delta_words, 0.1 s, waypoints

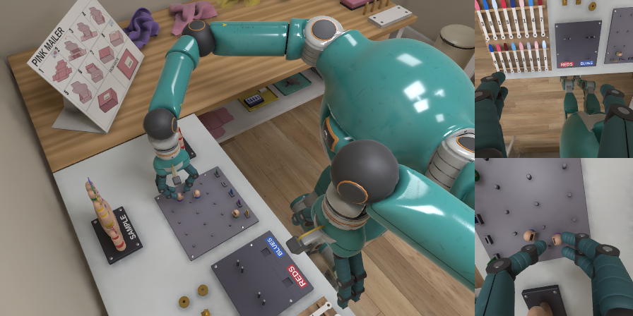R -149 801 521, 8 99 -9, -93 4 -37, 20, tips 0 -19 145, 12 18 147, -12 18 146. L 143 549 229, 0 100 0, -44 0 90, 126, tips 0 75 145, 12 -74 147, -12 -74 147. Base. Camera 851, 1 79 62, 100 -1 0

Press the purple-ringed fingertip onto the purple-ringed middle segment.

R down 2 tipaway 0 close 1t500501500i500500500m500499500 L left 1 tipaway 0 B500500500
